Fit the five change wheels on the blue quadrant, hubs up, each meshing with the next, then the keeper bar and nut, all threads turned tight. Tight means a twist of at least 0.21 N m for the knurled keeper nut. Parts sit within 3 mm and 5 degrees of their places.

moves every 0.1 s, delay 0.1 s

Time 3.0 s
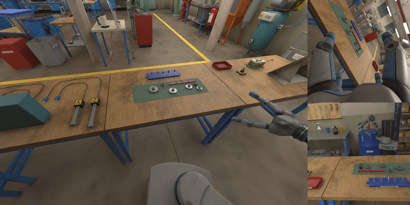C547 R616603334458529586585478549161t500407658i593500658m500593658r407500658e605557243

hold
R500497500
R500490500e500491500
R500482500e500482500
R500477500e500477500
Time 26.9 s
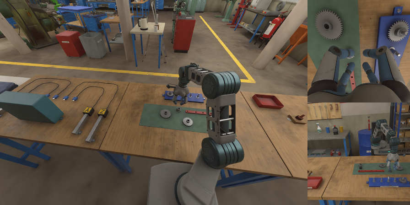C547 R550656395501600501582499557040t500471657i529500657m500529657r471500657e562562329

R518505450499498501500
R518504452499498500500
R516503455499498500500
R514503460499498500500
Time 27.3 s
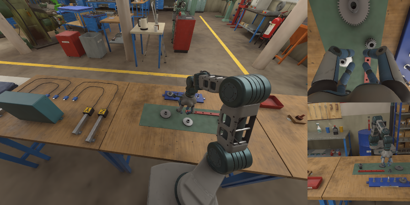C547 R558658374500600501580499559040t500471657i529500657m500529657r471500657e569555312

R511503470
R507502481
R503501492
hold
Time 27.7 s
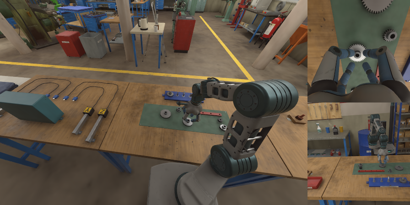C547 R563659360500600501579499561040t500471657i529500657m500529657r471500657e573552302

hold
R500500500
hold
hold
hold
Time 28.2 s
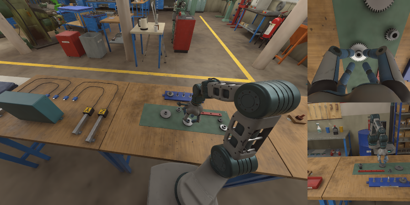C547 R563659360500600500579500561040t500471657i529500657m500529657r471500657e573552302

R500504500t500502499i498500499m500497499r503500499
R500509500499499501500t500507497i489500496m500489496r511500496
R499512500t500502500i496500499m500496499r504500499
R500513501t500507498i489500496m500489496r511500496
R500512500t500499501i500500501m500500501r500500501
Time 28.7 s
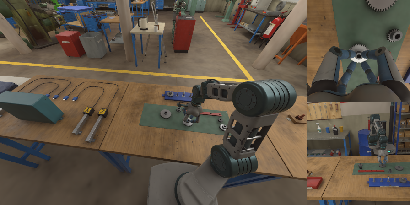C547 R563662360500600499579501562029t500475655i523500655m500523655r477500655e573553304

R500509500t500497502i505500503m500506503r494500503
hold
Ri505500502m500505502r495500502
R500500500t500499500
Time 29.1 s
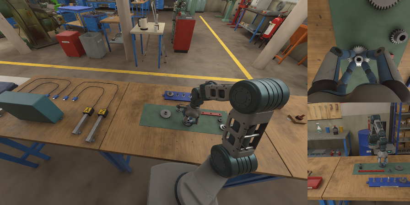C547 R563666360499600499579501562033t500473657i525500657m500526657r474500657e572554307

hold
Rt500505500i495500500m500495500r505500500
Ri495500500
R500501500t500505500i495500500m500495500r505500500
Rt500505500i495500500m500495500r505500500
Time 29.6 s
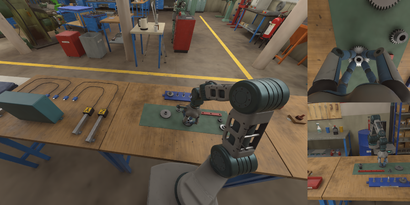C547 R563666360499600499579501562027t500477658i523500657m500523658r477500657e572554307

Rt500505500i495500500m500495500r505500500
Rt500501500i498500500m500499500r501500500
Rt500507496i489500494m500489494r511500494
Rt500514491i478500487m500478487r522500487
Rt500520489i471500482m500470482r529500482
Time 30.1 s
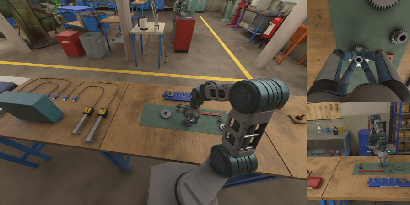C547 R563667360499600499579501562021t500480657i520500657m500520657r480500657e572554307

Rt500518490m500472483
R500498499
R500491499
R500483501
R499472507
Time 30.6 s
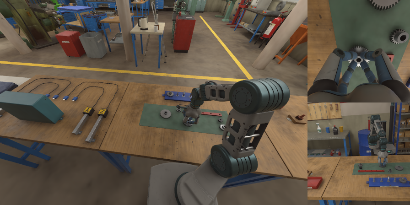C547 R563666359500600499579501562019t500481656i519500657m500519657r481500657e572553306

R498464514e503498491
R496469528
R495480540
R492491549
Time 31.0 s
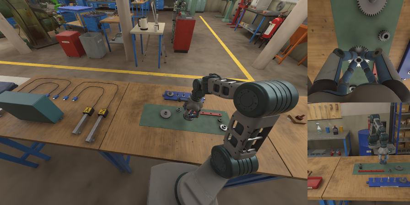C547 R562653366499600500579501561019t500481656i519500657m500519657r481500657e573553304

R492497551
R493499551
R493500552
R492500552
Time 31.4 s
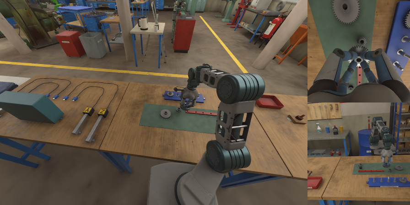C547 R559651387499600499579501562019t500481656i519500657m500519657r481500657e568559321

R492499552
R492499552
R492499551
R493499548
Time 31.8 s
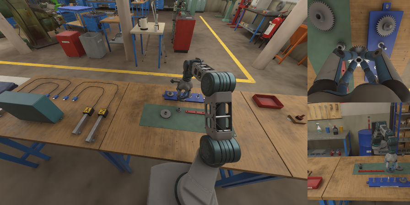C547 R556651409499600498579502562019t500481656i519500657m500519657r481500657e562569340

R494499543
R496500531
R497499519
R499498509
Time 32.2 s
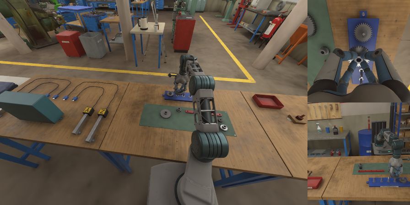C547 R553652426499600498579502562019t500481656i519500657m500519657r481500657e556584355

hold
hold
R500498500
hold
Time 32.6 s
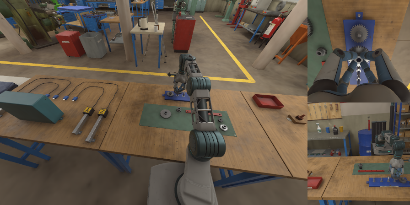C547 R553651429499600499579501562019t500481656i519500657m500519657r481500657e555587357

hold
hold
R500500500501499499500
R501503500502497499500e502500497
R500506500501496499500
